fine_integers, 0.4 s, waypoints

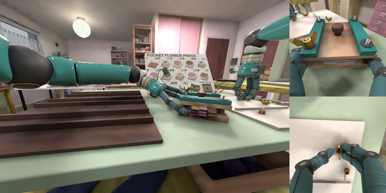R 649 -395 825, 0 0 -100, 26 -96 0, 15, tips 0 -17 145, 12 16 147, -12 15 147. L 527 -104 823, -31 -85 -43, -93 37 -6, 117, tips 0 69 146, 12 -66 146, -12 -65 148. Base. Camera 184 9 926, 97 9 -23, 9 -100 0
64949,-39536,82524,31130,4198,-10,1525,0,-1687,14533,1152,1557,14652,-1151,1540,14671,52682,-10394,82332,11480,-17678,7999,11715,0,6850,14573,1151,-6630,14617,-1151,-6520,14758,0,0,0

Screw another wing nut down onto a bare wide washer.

64907,-39500,82249,31130,4197,-4,773,0,-1241,14530,1151,1108,14651,-1152,1073,14657,52710,-10365,82079,11421,-17785,8122,10239,0,3574,14875,1151,-5429,14817,-1152,-3121,14958,3,-8,0
